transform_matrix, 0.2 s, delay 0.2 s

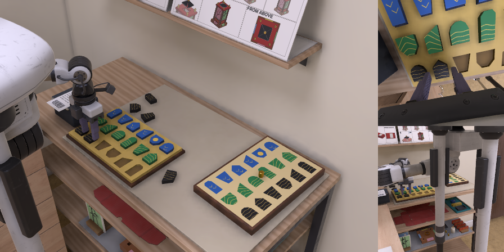R 575 122 859, 0 0 -100, -21 -98 0, 45. Base. Camera -192 -720 1722, 68 42 -61, 53 -85 1
matrix: 0.978 -0.211 0.000 0.575 -0.211 -0.978 0.002 0.122 -0.001 -0.002 -1.000 0.859; gripper: 0.045
base: 0.000 0.000 0.000

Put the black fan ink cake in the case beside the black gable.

matrix: 0.985 0.171 0.003 0.639 0.171 -0.985 -0.003 0.100 0.003 0.004 -1.000 0.864; gripper: 0.053
